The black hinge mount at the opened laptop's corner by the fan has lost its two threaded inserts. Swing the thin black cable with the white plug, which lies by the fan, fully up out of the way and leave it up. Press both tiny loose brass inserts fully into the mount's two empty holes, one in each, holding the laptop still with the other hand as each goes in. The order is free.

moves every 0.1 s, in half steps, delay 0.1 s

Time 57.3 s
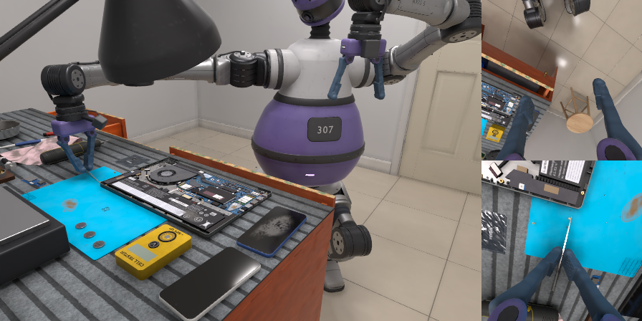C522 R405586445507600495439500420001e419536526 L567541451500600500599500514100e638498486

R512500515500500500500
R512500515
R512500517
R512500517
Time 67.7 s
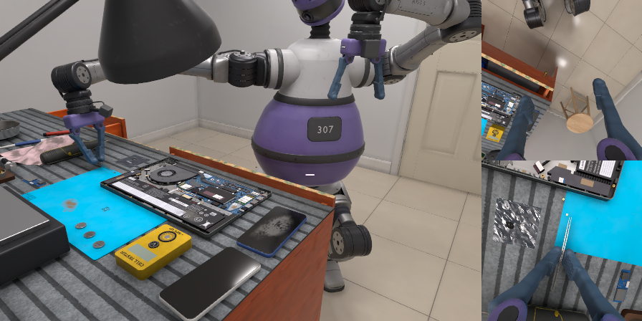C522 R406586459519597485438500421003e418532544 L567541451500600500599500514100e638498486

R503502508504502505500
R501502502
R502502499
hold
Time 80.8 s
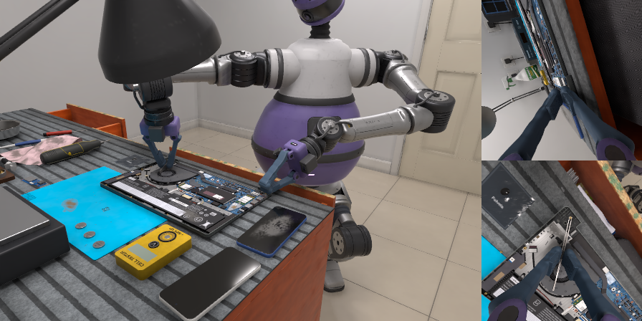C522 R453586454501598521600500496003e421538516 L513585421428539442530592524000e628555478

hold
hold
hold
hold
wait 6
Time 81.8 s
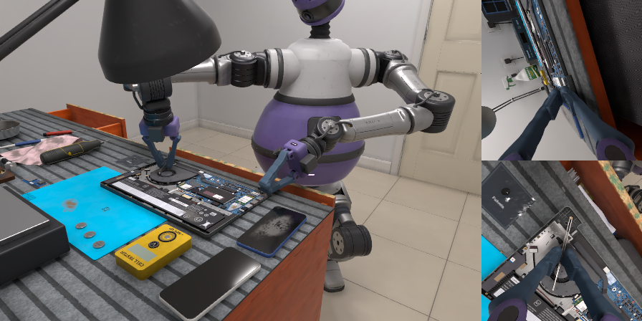C522 R452586454501598521600500496003e421538516 L513585421428539442530592524000e628555478

R500500500500500500506
hold
hold
hold
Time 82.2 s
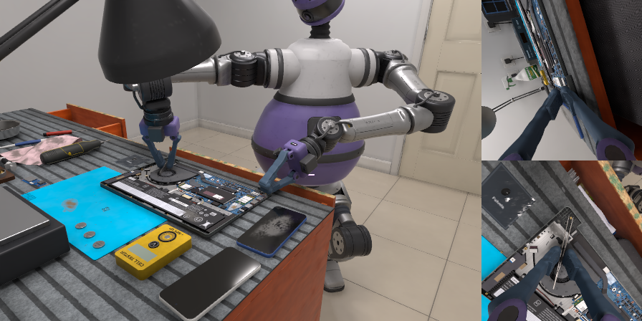C522 R452586454501598521600500496008e421538516 L513585421428539442530592524000e628555478

R499502498504500501500
R499502498513500500500
R499502498516500498500
R499502498517500500500
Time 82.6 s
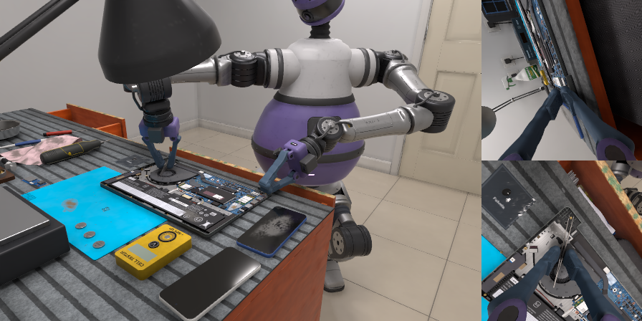C522 R452586454501597525600500496008e422539514 L513585421428539442530592524000e628555478

R500502500515500501500
hold
hold
hold
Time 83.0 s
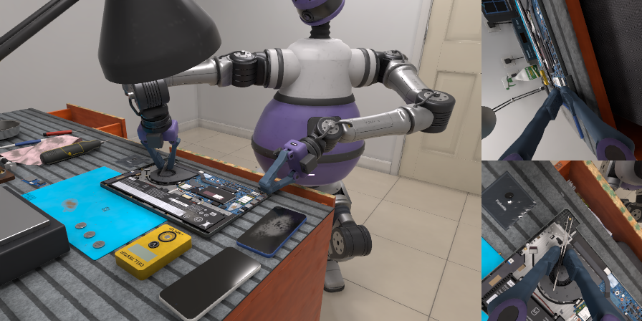C522 R452586454501594534600500496008e424541509 L513585421428539442530592524000e628555478

R499500498500500500503
R499500498500500500503
R500500500500500500503
R500502500500500500495
hold
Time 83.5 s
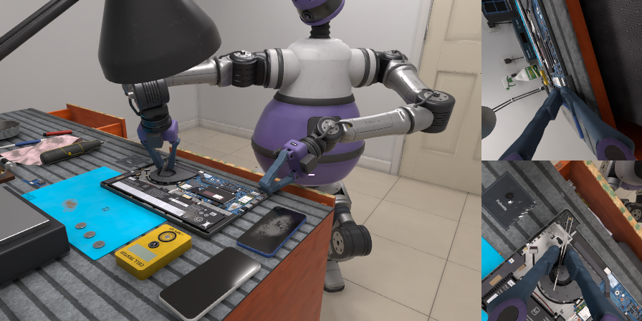C522 R452586454501594534600500496011e424541509 L513585421428539442530592524000e628555478

hold
hold
hold
hold
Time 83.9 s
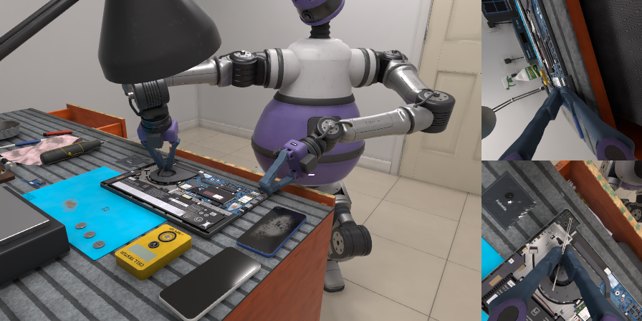C522 R452586454501594534600500496003e424541510 L513585421428539442530592524000e628555478

hold
hold
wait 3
R499498498
R499494498
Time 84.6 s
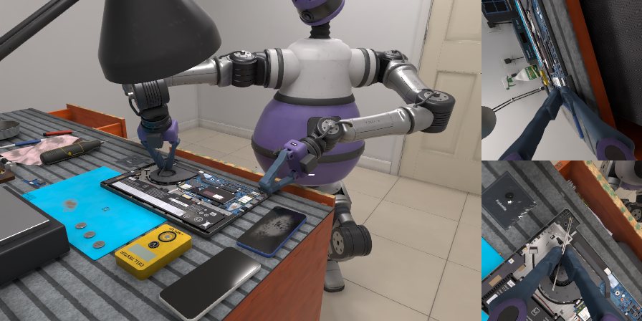C522 R452586454501594534600500496003e424541510 L513585421428539442530592524000e628555478

R500494500
R500494500500496500500
R498494501500482500500
R498494501497466499500
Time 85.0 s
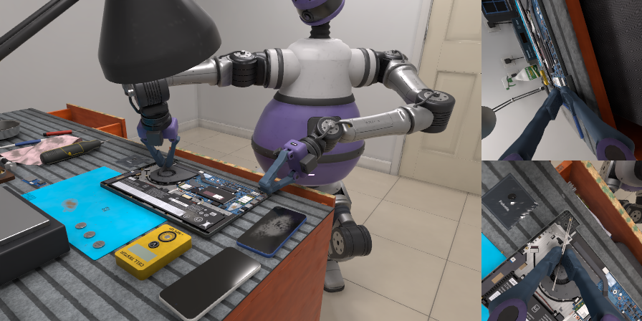C522 R452585454500594534600500499003e424540509 L513585421428539442530592524000e628555478

R496492499497456499500
R494492500498450501500
R492492503497444499500
R491490503497438499500
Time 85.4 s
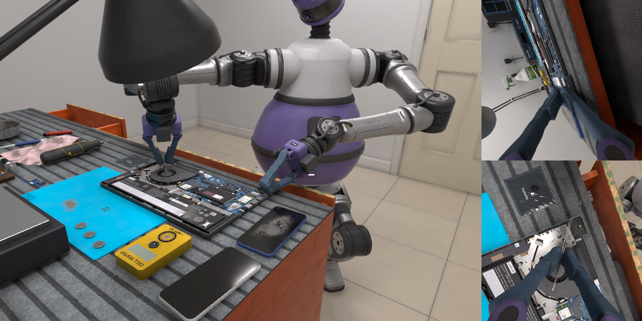C522 R451583454489595530594500534003e424540509 L513585421428539442530592524000e628555478

R487490505497434499500
R484490508497428499500
R482492509497424497500
R480492509499420496500
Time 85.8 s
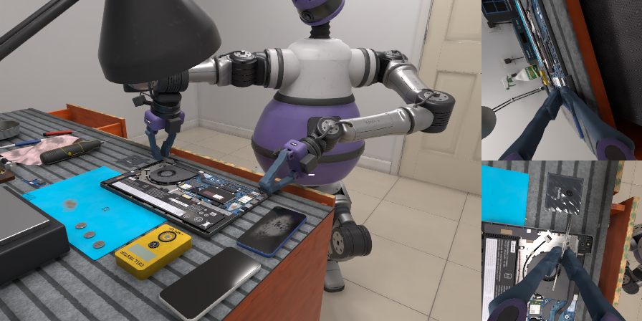C522 R448581456477595519564501577003e422539513 L513585421428539442530592524000e628555478

R477494513499418496500
R478496514501418496500
R478498514501418496500e486486567
R478502514501420496500e488490568
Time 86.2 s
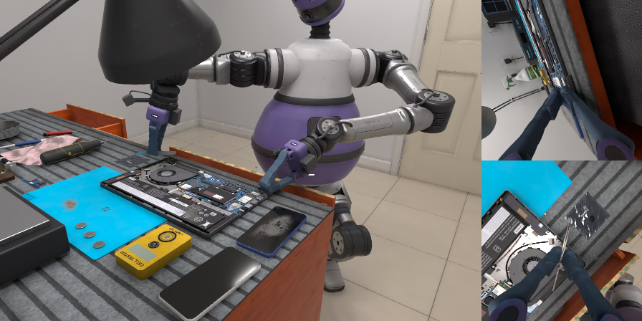C522 R443579459473596502506500600003e419535525 L513585421428539442530592524000e628555478

R479506514501424496500e494492566
R483508511501428497500
R484512510501434497500
R486512509503440497500
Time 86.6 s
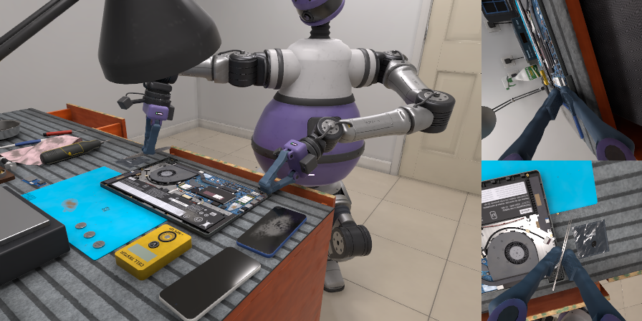C522 R439580461479597488451500587003e418533539 L513585421428539442530592524000e628555478

R490514508503446497500
R493514505501452497500
R495514504502462499500
R494512502500474500500
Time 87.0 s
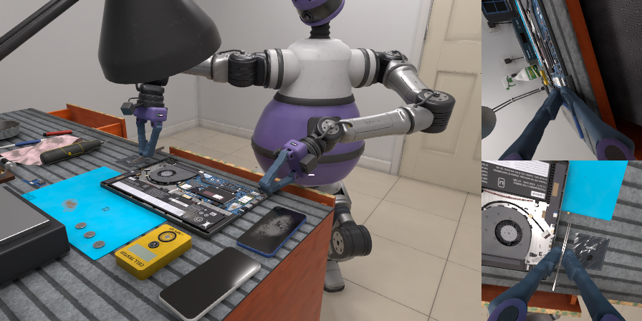C522 R437583463487598482421500562003e418531548 L513585421428539442530592524000e628555478

R498512501500488500500
R498512501
R498510501
R498508501500500500500
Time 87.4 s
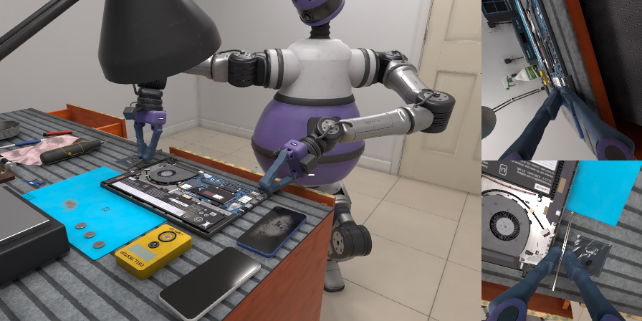C522 R437586464488598482416500555003e418531550 L513585421428539442530592524000e628555478

hold
R499502498
hold
hold
hold
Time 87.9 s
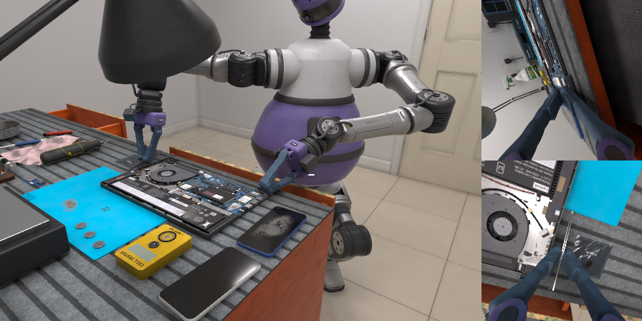C522 R436587463488598481416500555003e418531550 L513585421428539442530592524000e628555478

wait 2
R499502498
R499504496
R498506494
R498504494
R499502496
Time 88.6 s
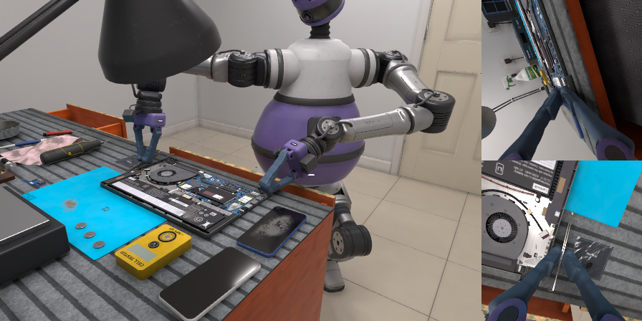C522 R436587463488598481416500555003e418531549 L513585421428539442530592524000e628555478

R499502496
hold
hold
R500500500
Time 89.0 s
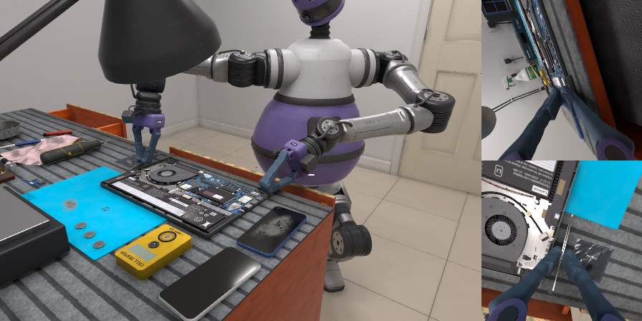C522 R436588462488598481416500555003e418531549 L513585421428539442530592524000e628555478

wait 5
R497502499
R497502497
hold
R499500496
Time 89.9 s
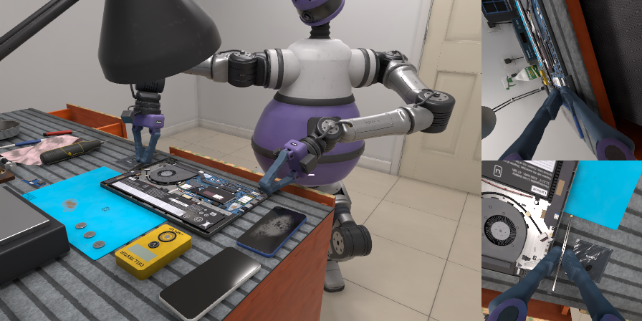C522 R435588462488598481416500555003e418531549 L513585421428539442530592524000e628555478

hold
hold
R499500496
hold
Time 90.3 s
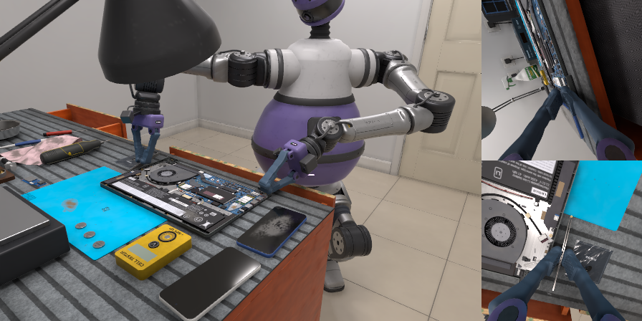C522 R435588462488598481416500555003e418531548 L513585421428539442530592524000e628555478

hold
hold
hold
hold
hold
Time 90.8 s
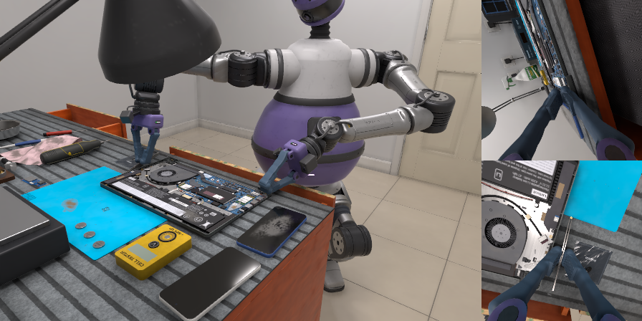C522 R435588461488598481416500555003e418531548 L513585421428539442530592524000e628555478

hold
R499502498
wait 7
R500498500
R501494502
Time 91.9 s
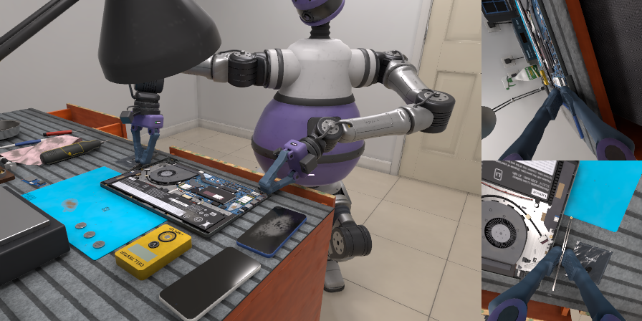C522 R435588461488598481416500555003e418531548 L513585421428539442530592524000e628555478

R501490502
R500488500
R499490498
R499494498
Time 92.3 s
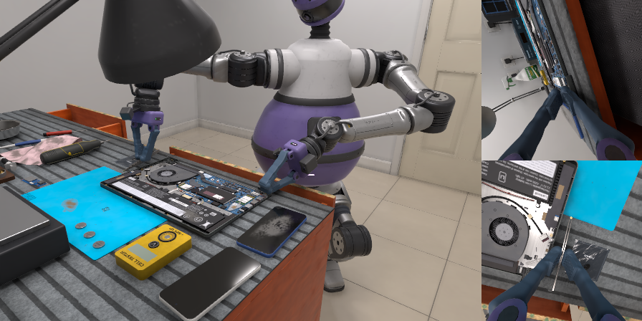C522 R435585462488598481416500555003e418531548 L513585421428539442530592524000e628555478

hold
R500500500
hold
hold
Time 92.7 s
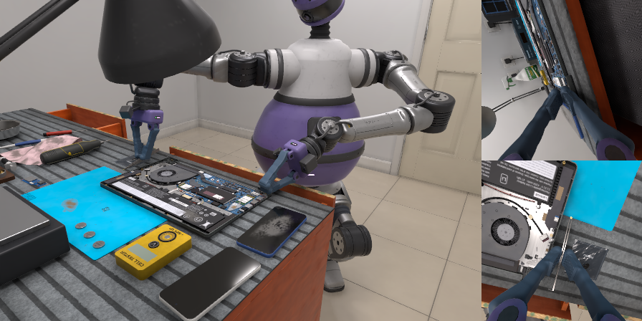C522 R435585461488598481416500555003e418531548 L513585421428539442530592524000e628555478

hold
hold
R500498500500510500500
R500494500500522500500
R501492497500536500500e497510486
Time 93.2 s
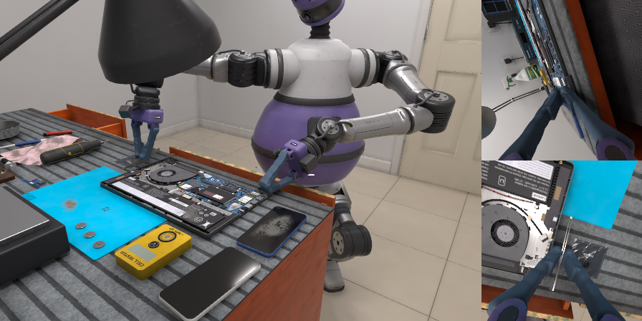C522 R435584462487598482419500559003e418531548 L513585421428539442530592524000e628555478

R501492497500546500500
R501490497500554500500
R504490494502560499500
R507488491502566499500
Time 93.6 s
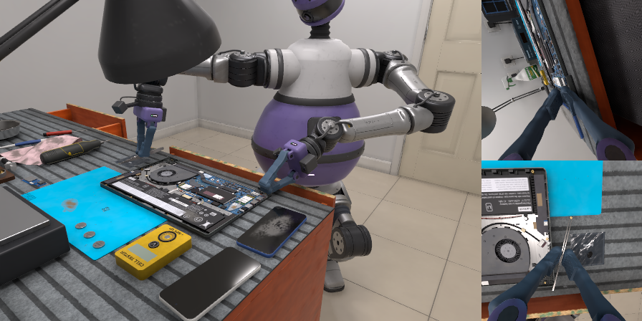C522 R436582461482598488447500585003e418532544 L513585421428539442530592524000e628555478

R511488490500572500500
R515490488500576500500
R520492484500580500500
R525496480501584502500
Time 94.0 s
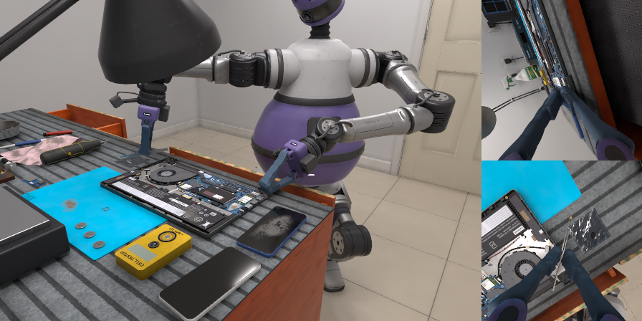C522 R439579459479598500500500600003e418534533 L513585421428539442530592524000e628555478

R526498478501586502500
R525502476500586500500
R526506478500584500500
R527508480500578500500
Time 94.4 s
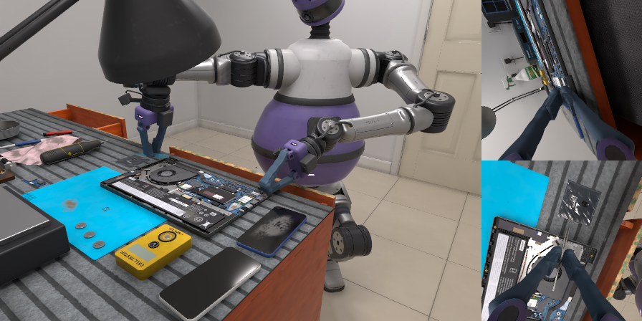C522 R445579453483598515567500574003e421538517 L513585421428539442530592524000e628555478

R523510481500574500500
R518512485500568500500
R517512488500564500500e503498486
R511512490498558501500
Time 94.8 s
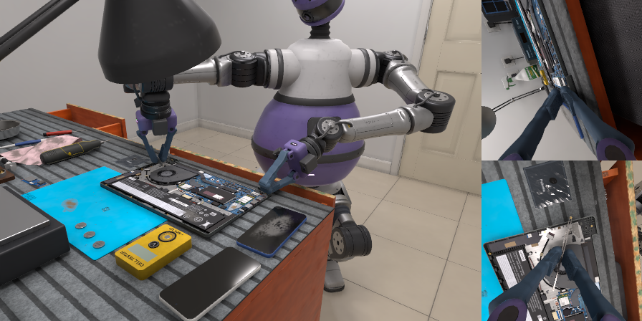C522 R449581450492597521593500536003e423539512 L513585421428539442530592524000e628555478

R508510493498550501500
R505512496499540498500
R503510497499530498500
R501508497500516500500
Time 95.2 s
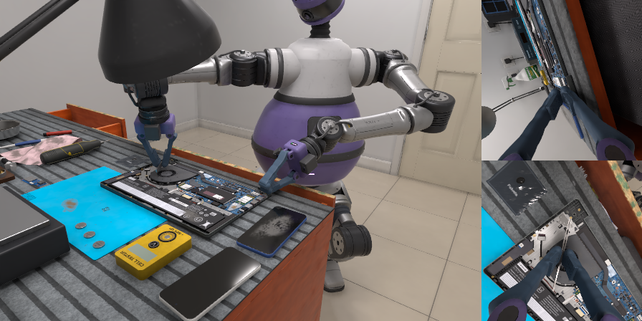C522 R451584449501598522600500498003e423539512 L513585421428539442530592524000e628555478

R499506498
hold
R500502500
hold
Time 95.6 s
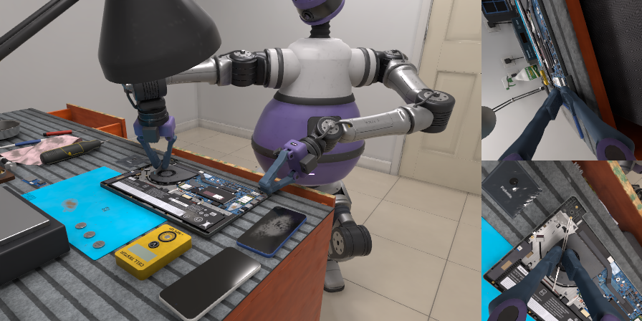C522 R451585449501598522600500496003e423539511 L513585421428539442530592524000e628555478

hold
hold
hold
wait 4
R500502506
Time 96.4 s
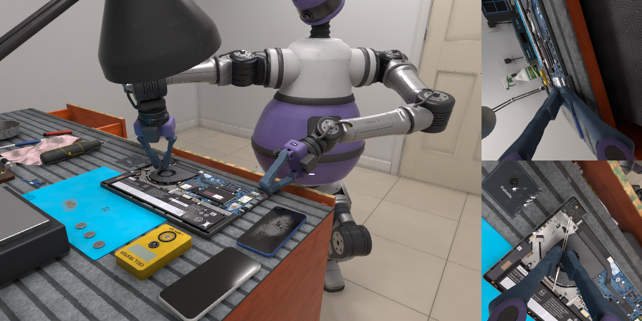C522 R451585449501598522600500496003e423539511 L513585421428539442530592524000e628555478

R500504513
R500504511
R500504506
hold
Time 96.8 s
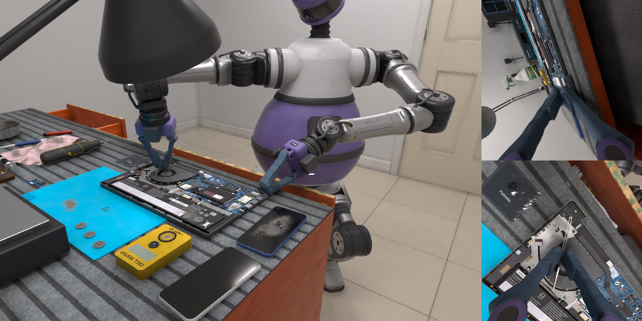C522 R451585451501598522600500497003e422539513 L513585421428539442530592524000e628555478

R500502500
hold
hold
hold
hold
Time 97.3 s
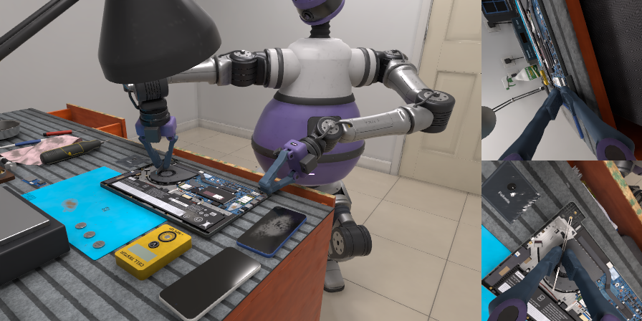C522 R451585451501598522600500496003e422539514 L513585421428539442530592524000e628555478

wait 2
R500502500
hold
R499504498
hold
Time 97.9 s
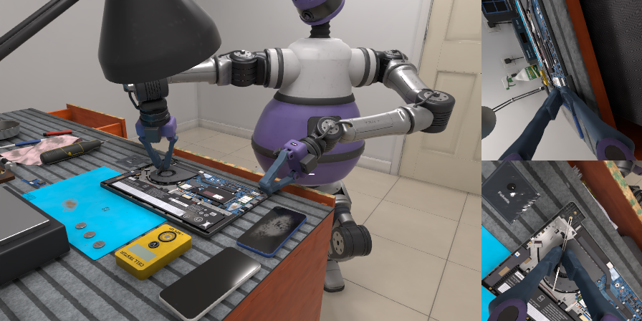C522 R451585451501598522600500496003e422539514 L513585421428539442530592524000e628555478

hold
hold
hold
R500502500
hold
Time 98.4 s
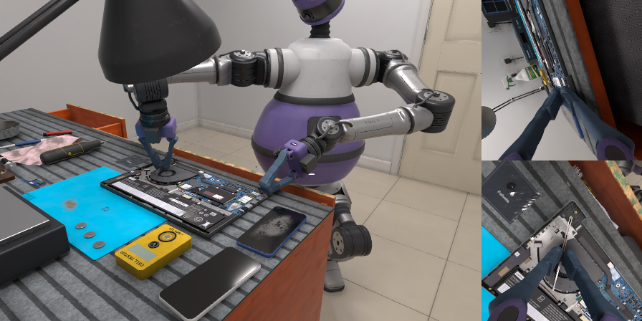C522 R451586451501598522600500496003e422539514 L513585421428539442530592524000e628555478

hold
hold
hold
hold
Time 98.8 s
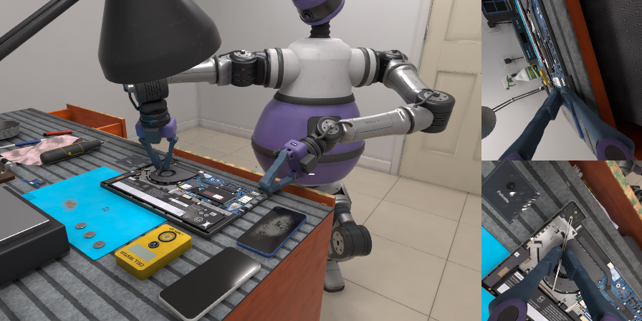C522 R451586451501598522600500496003e422539514 L513585421428539442530592524000e628555478

hold
hold
hold
hold
hold
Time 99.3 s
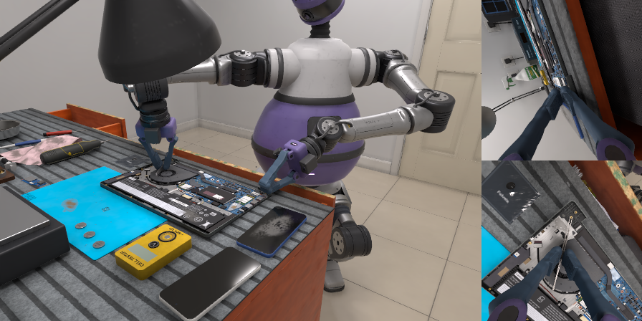C522 R451586451501598522600500496003e422539514 L513585421428539442530592524000e628555478

hold
hold
hold
hold
hold
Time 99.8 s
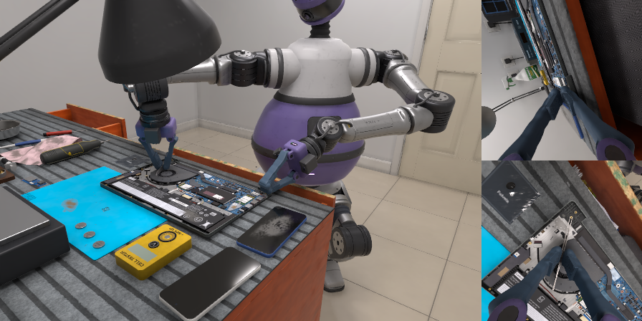C522 R451586451501598522600500496003e422539514 L513585421428539442530592524000e628555478

R499502498
hold
hold
hold
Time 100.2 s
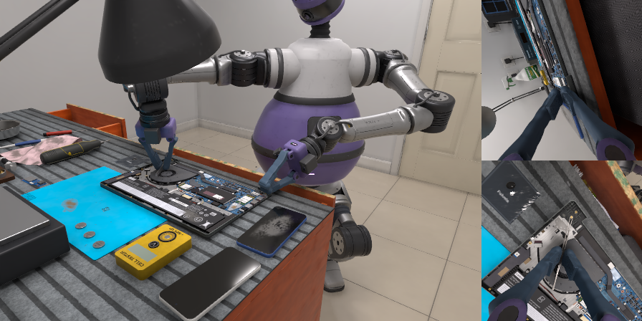C522 R451586451501598522600500496003e422539514 L513585421428539442530592524000e628555478

hold
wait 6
R500498500498500501500
R500496500494500500500
R499496498491500499500
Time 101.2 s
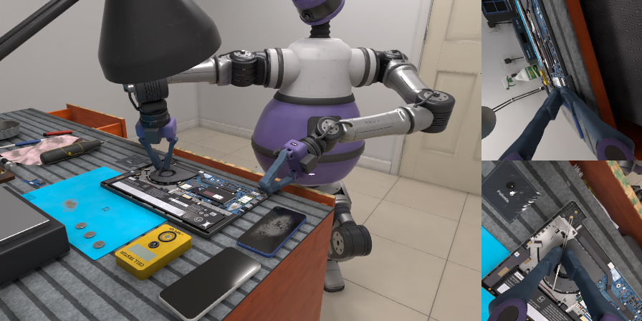C522 R451586451500598521600500497003e422539514 L513585421428539442530592524000e628555478

R499498498492502501500
R500500500
R500502500497500499500
hold
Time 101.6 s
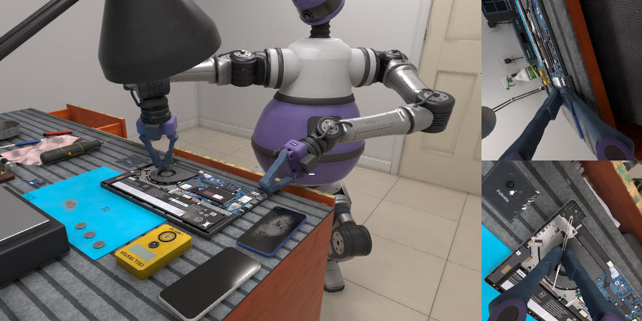C522 R451585451500599516600501496003e421538516 L513585421428539442530592524000e628555478

hold
hold
hold
hold
hold
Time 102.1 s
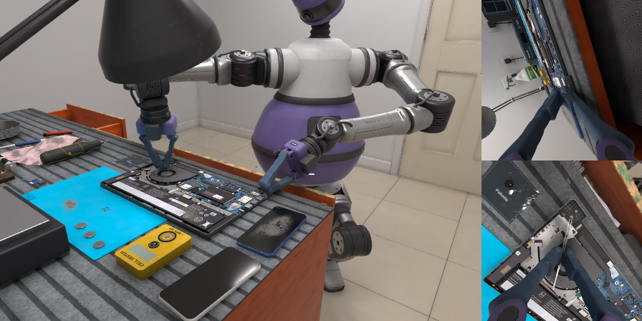C522 R451585451501599515600500496003e421538517 L513585421428539442530592524000e628555478

hold
hold
hold
R500502500
hold
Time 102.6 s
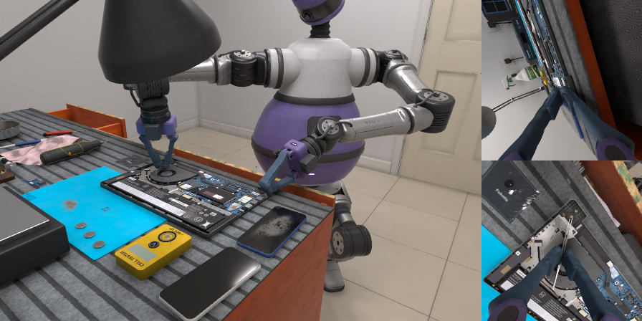C522 R451585451501599515600500496003e421538517 L513585421428539442530592524000e628555478

hold
hold
hold
hold
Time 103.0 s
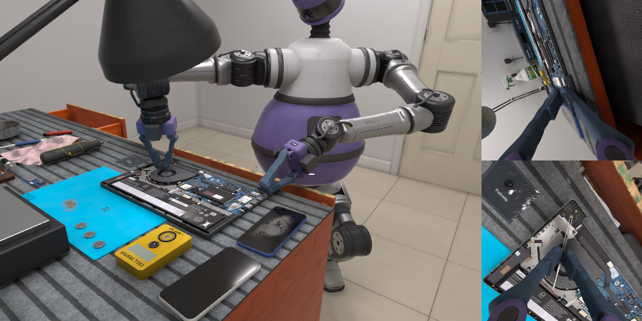C522 R451586451501599515600500496003e421538517 L513585421428539442530592524000e628555478

hold
hold
hold
R499502498
hold
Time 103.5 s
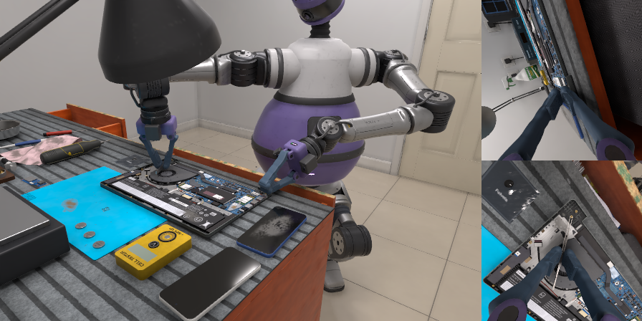C522 R451586451501599515600500496003e421538517 L513585421428539442530592524000e628555478

hold
hold
hold
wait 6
R498502501
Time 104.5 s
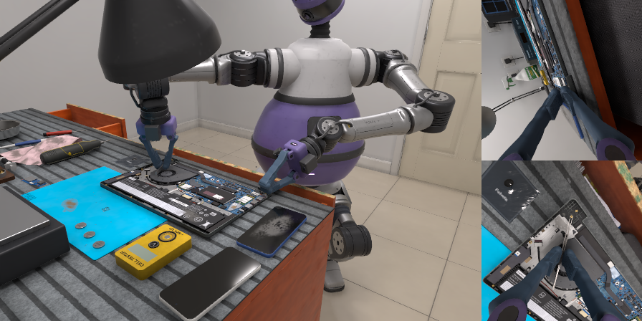C522 R451586451501599515600500496003e421538517 L513585421428539442530592524000e628555478

hold
hold
hold
hold
